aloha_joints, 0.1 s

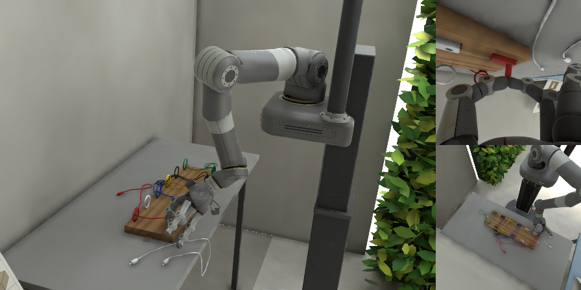R joints -61 79 -10 130 41 -90 -42, 413 284 67, 66 42 -62, -53 85 0, 0, tips 0 -13 159, 30 114 166, 0 7 160, -30 113 166. Torso joints 975. Base. Camera -93 1482 851, 26 -89 -37, -95 -30 6
[-1.061, 1.378, -0.180, 2.272, 0.711, -1.571, -0.733, 0.00, 0.000, -0.013, 0.159, 0.030, 0.114, 0.166, 0.000, 0.007, 0.160, -0.030, 0.113, 0.166, 0.975, 0.000, 0.000, 0.000]

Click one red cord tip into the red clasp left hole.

[-1.060, 1.368, -0.182, 2.282, 0.709, -1.574, -0.730, 0.00, 0.000, -0.002, 0.153, 0.030, 0.117, 0.164, 0.000, -0.009, 0.151, -0.030, 0.111, 0.168, 0.975, 0.000, 0.000, 0.000]
